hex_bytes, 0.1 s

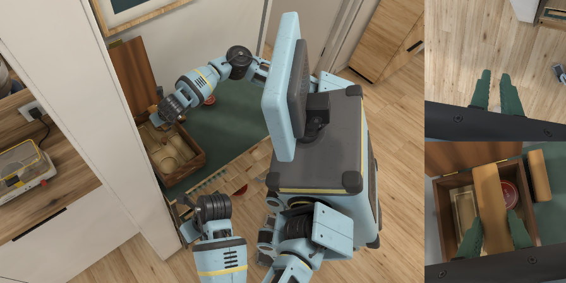R -199 927 683, -32 86 40, 79 1 61, 35. L -61 877 214, -31 94 -10, 76 32 56, 16. Base. Camera 1918, 0 85 53, 100 0 0

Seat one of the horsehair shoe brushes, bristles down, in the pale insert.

7E16FA8117FF804809C52800800800800800800DBC800800800
